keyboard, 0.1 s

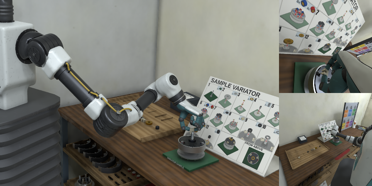R 238 660 1479, 2 98 -21, 100 -2 -1, 5, tips 18 32 106, 18 60 109, 7 45 63, -10 43 56, -22 42 51. Base. Camera 761, 1 32 95, 100 -4 0

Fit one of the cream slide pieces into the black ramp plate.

> x5
